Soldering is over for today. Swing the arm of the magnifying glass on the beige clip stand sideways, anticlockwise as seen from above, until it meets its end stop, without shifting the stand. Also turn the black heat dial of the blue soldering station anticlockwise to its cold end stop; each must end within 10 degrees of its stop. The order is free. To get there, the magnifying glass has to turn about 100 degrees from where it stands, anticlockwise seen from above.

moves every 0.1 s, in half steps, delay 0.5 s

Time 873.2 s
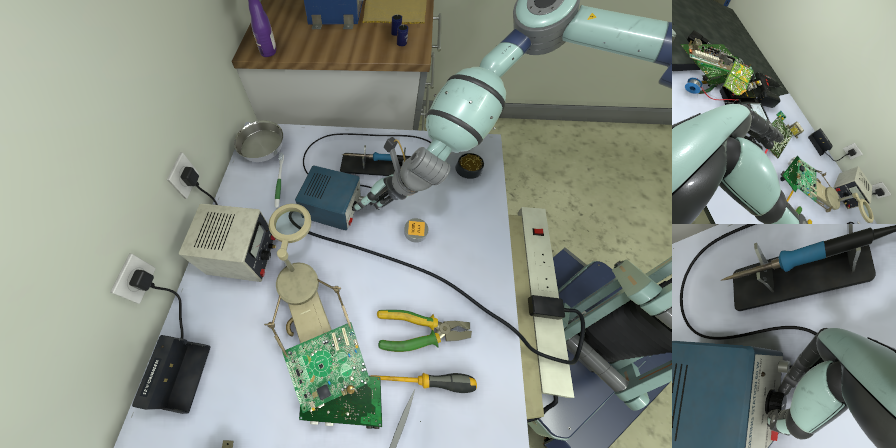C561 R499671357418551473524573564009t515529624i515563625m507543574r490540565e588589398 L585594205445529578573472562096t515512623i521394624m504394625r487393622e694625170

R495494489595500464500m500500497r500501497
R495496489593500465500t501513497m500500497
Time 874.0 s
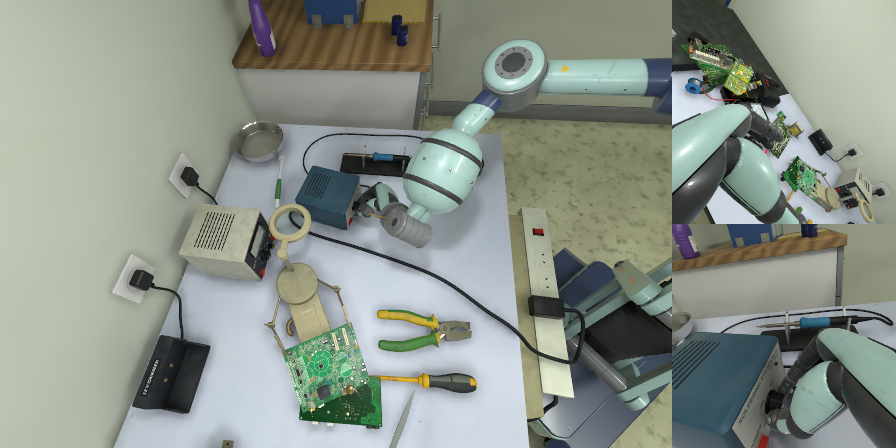C561 R498671356440575529535493593008t515530624i516562625m507544566r490541557e570600370 L585594205445529578573472562096t515512623i521394624m504394625r487393622e694625170

Rt501500500
R502498503500500500500t501500500i500501500r500499500
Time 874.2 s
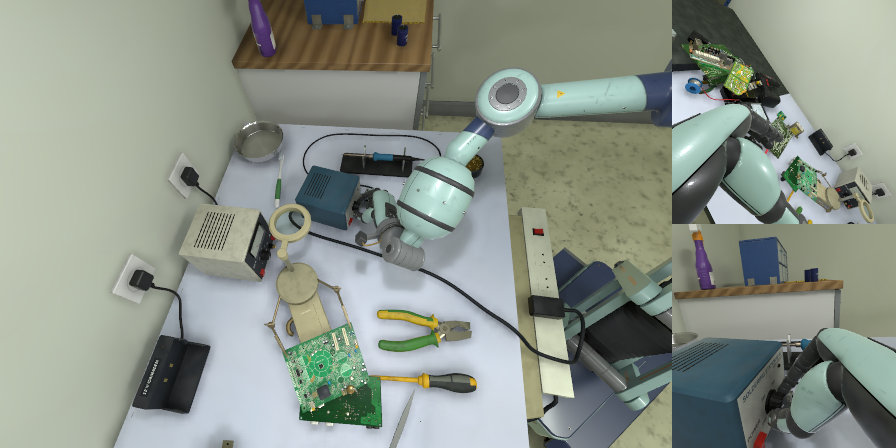C561 R498671356446571545534470589008t515530625i516562626m507544564r490542556e567603360 L585594205445529578573471562096t515512623i521394624m504394625r487393622e694625170

R502498503t501500500i500501500
R502498503498500501500t501498500i500502500
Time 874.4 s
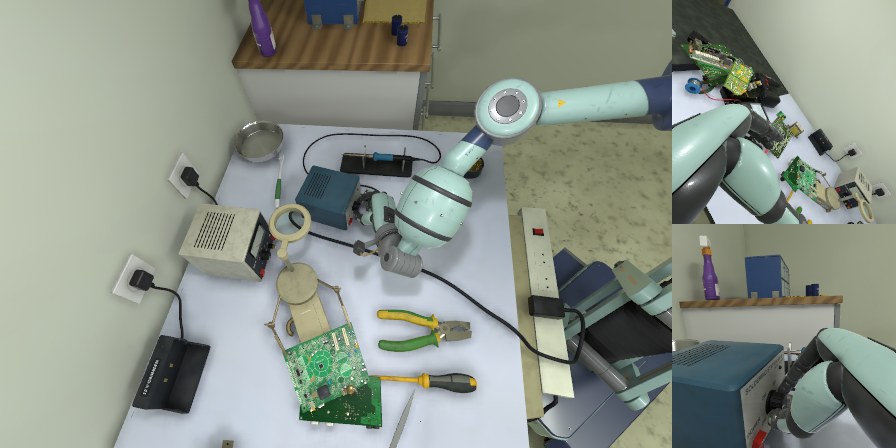C561 R498671356448569550534463587009t514529624i515562625m507545563r490543556e566603356 L585594205445529578573472562096t515512623i521394624m504394625r487393622e694625170

R503498505480500507500t501494500i500506500m500500502r500500502
R506498508459500515500i500505500m500500504r500499505
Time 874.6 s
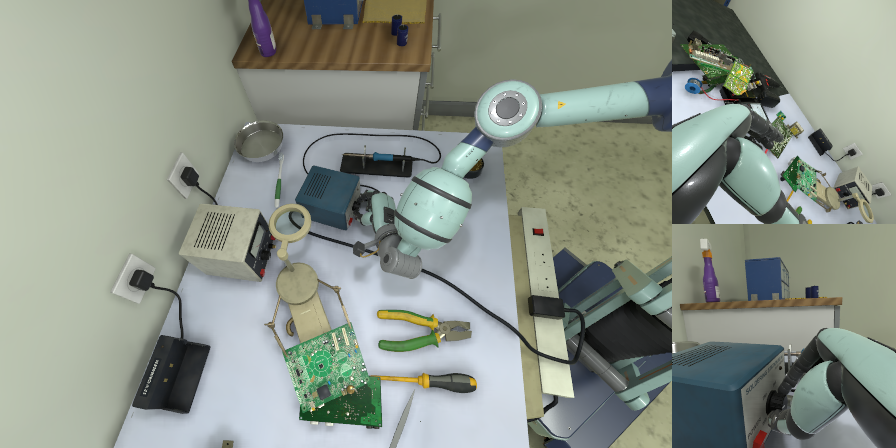C561 R498671355448569550534462586010t514528625i515564626m507544564r490543556e566603356 L585594205445529578573472562096t515512623i521394624m504394625r487393622e694625170

R508500514434500525500t500497500m499500506r500499506
R509502516414500532500t500500499m499500506r500499506
R510502517407500535500t500501500m500500505r500500505
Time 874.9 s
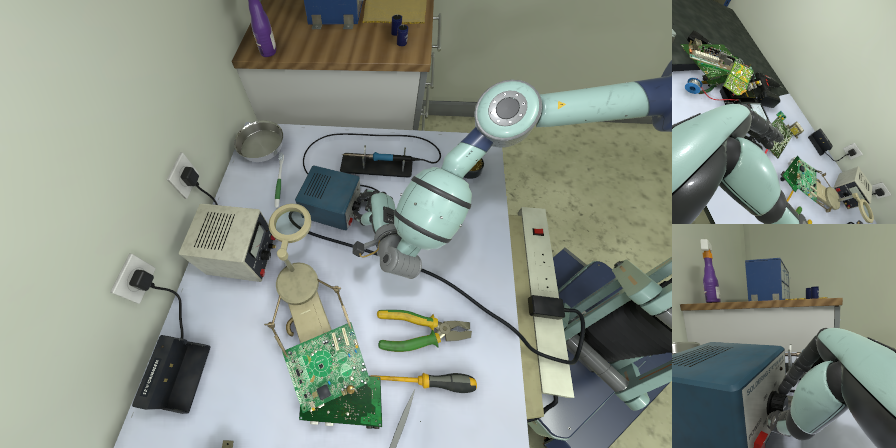C561 R498671356448569550534462586012t514528625i515565626m507543564r490542556e566603356 L585594205445529578573472562096t515512623i521394624m504394625r487393622e694625170

R508504514405500536500t500502500i500498500m500500504
R507504510419500531500t500505500i500495500r500500502
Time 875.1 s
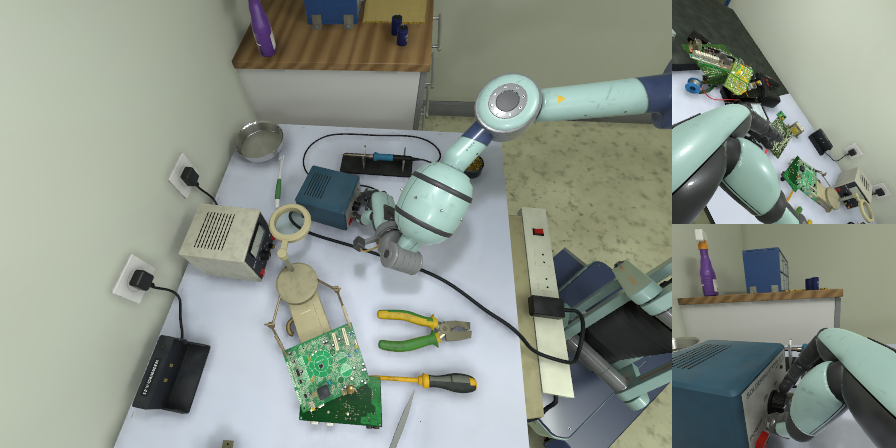C561 R498671356445572543535473590017t515524625i515568626m507543565r490542557e566602359 L585594205445529578573471562096t515512623i521394624m504394625r487393622e694625170

R507502507437498522500t500505500i500494500
R505502504462498512500t500505500i500494500
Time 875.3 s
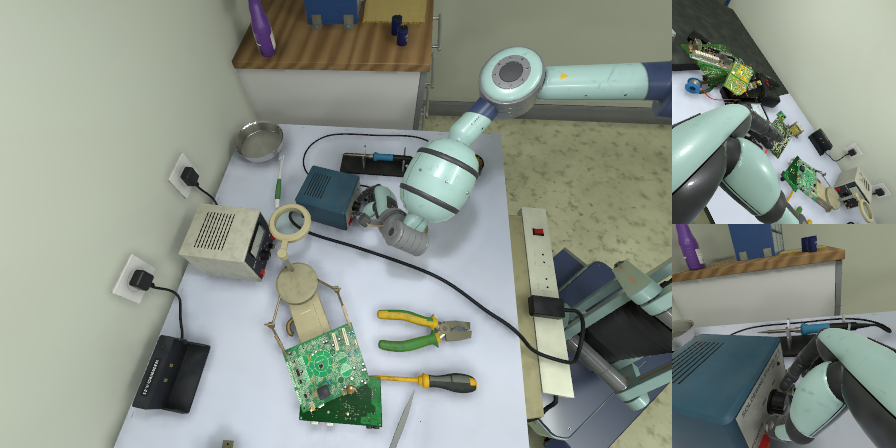C561 R498671356437574523536502593019t515523625i515570626m506543569r490541562e569598369 L585594205445529578573471562096t515512623i521394624m504394625r487393622e694625170

Rt500504500i500495500
Rt500502499i500497499
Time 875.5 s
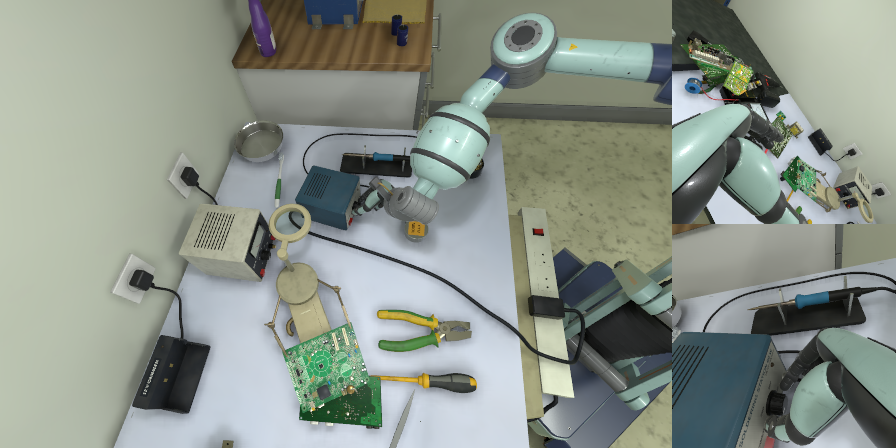C561 R498671357427568498533539586019t515523624i515570626m506543573r490541565e576594383 L585594205445529578573472562096t515512623i521394624m504394625r487393622e694625170

Rt500505499i500493498m500500499r500500499
Rt500510497i501489496m500500497r500500497
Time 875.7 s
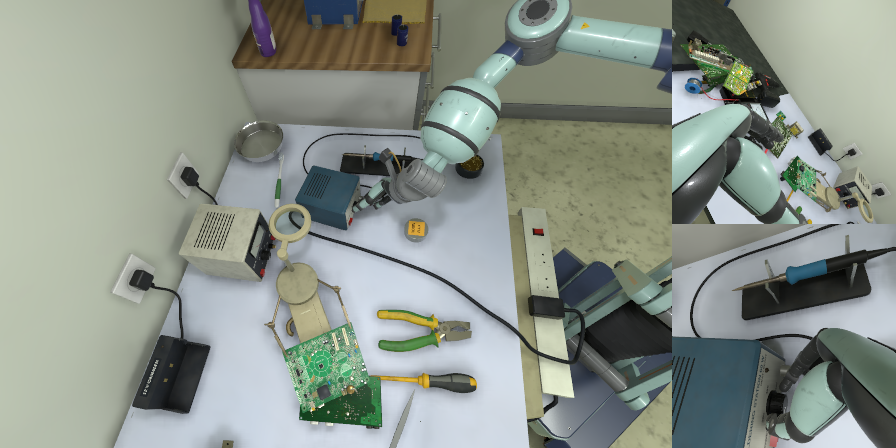C561 R498671357420556480528565571014t515526624i516567626m506543574r490540566e584591394 L585594205445529578573472562096t515512623i521394624m504394625r487393622e694625170

Rt501511497
R502496499518500494500t501512497i502489497m500500497r500500497
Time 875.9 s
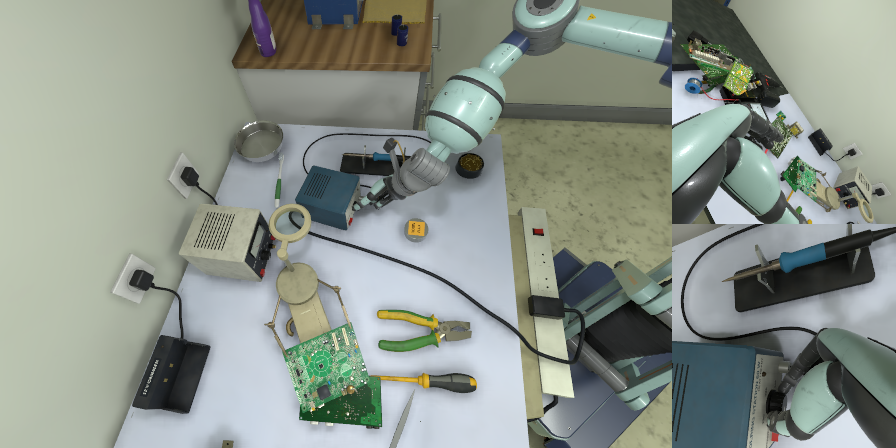C561 R499671357418551474525573564010t515528625i516564626m506543574r490540566e588589398 L585594205445529578573472562096t515512623i521394624m504394625r487393622e694625170

R500494497543500484500m500500497r500500497
R498492494566500475500m500500497e431528414
R496492491584500470500m500500497r500500497e418536382
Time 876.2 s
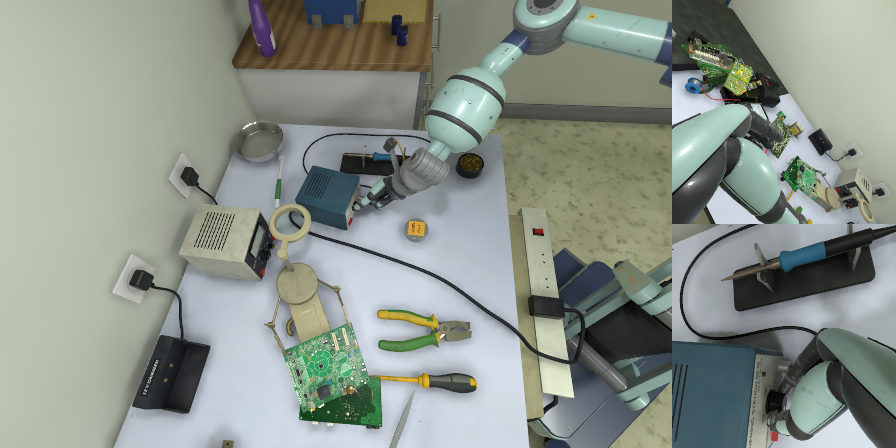C561 R499671357418551473525573564009t515529624i515562625m506543574r490540566e588589398 L585594205445529578573472562096t515512623i521394624m504394625r487393622e694625170

R495494489593500465500e416542354
R495496489596500466500m500500497r500501497
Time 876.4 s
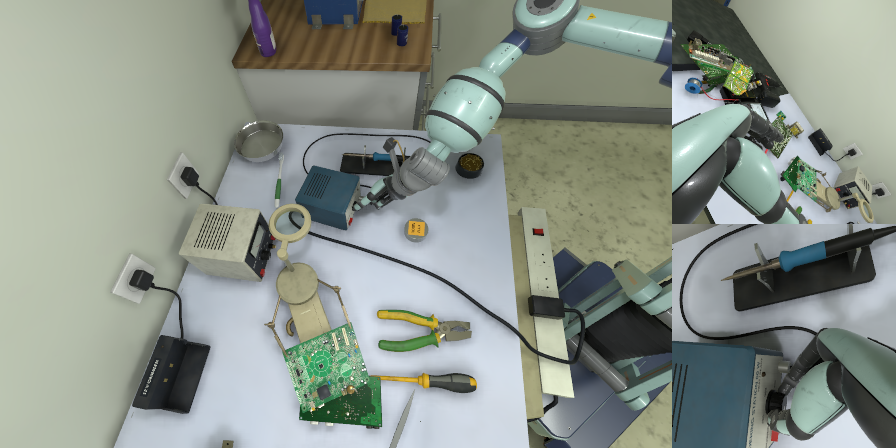C561 R499671357418551473525573564008t515529624i515562625m506543572r490540564e588589398 L585594205445529578573472562096t515512623i521394624m504394625r487393622e694625170

R496496491581500472500
R497496492558500481500m500500497r500501498
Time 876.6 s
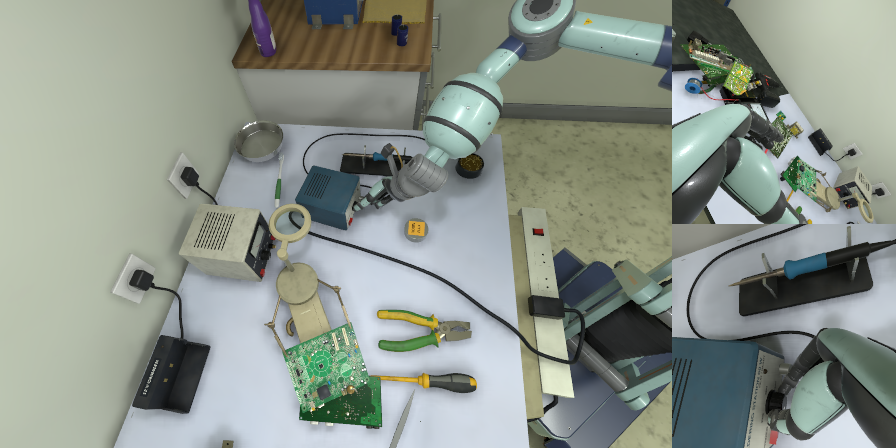C561 R499671357421559482528561574008t515529624i516562625m506543570r490540562e584591394 L585594205445529578573472562096t515512623i521394624m504394625r487393622e694625170

R499498498533500488500
R501498502517500496500t500508498r500501499
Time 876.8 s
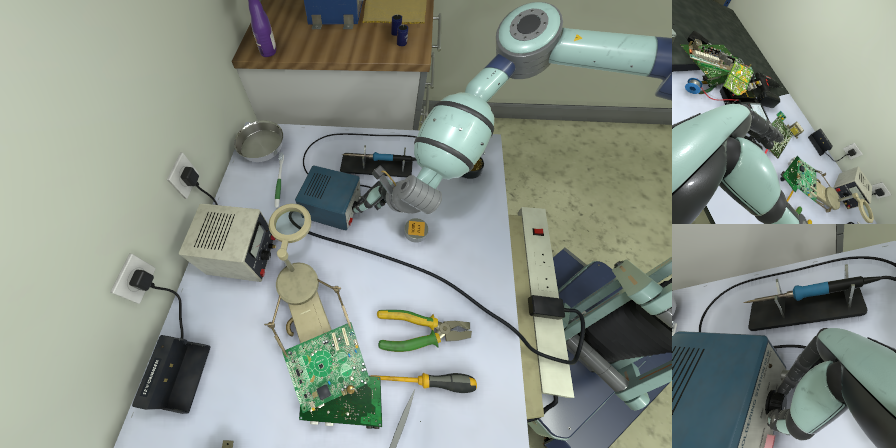C561 R498671356429571502534532589008t515529624i516562625m506543568r490540560e577593384 L585594205445529578573472562096t515512623i521394624m504394625r487393622e694625170

R501498504507500500500t500504499i501495498
R502500506504500499500t500499500i500501500m500500501r500500501
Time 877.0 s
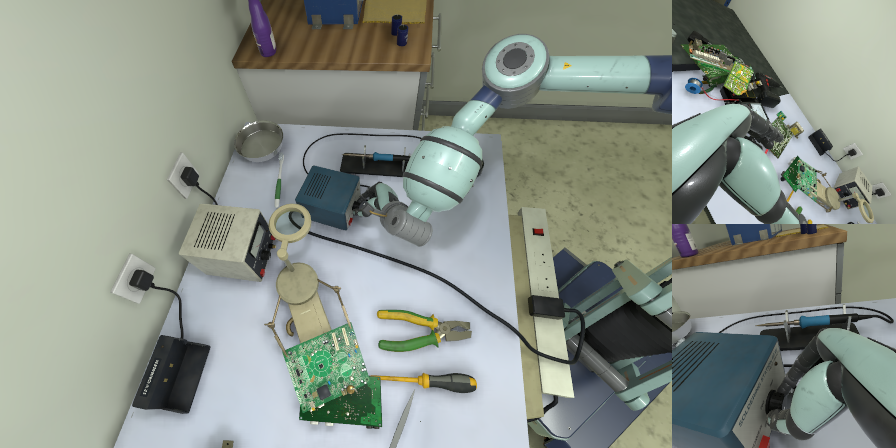C561 R498671356439575528535494593008t515529624i516562625m506544567r490541559e569597370 L585594205445529578573472562096t515512623i521394624m504394625r487393622e694625170

Rr500499501
R501502504
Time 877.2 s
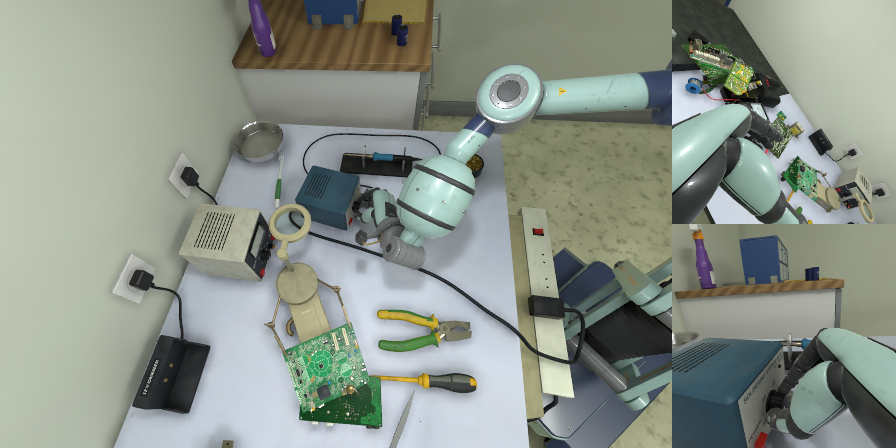C561 R498671355446571544534471589008t516531624i515563626m507544565r490542557e567601360 L585594205445529578573471562096t515512623i521394624m504394625r487393622e694625170

Rt500499500i499501500
Rt500498500i499502500
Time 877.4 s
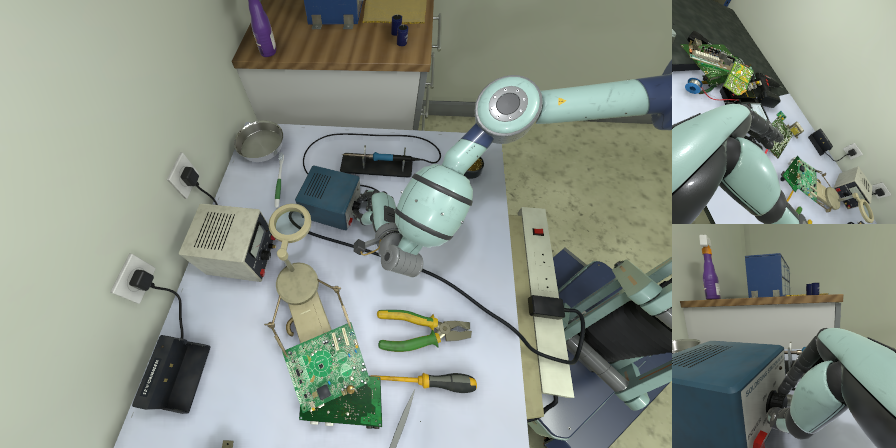C561 R498670355447570549533464587007t516531624i515563626m507544564r490542557e566602357 L585594205445529578573472562096t515512623i521394624m504394625r487393622e694625170

Rt500494500i500507500m500500502r500500501
Rt500494500m500500505r500499505
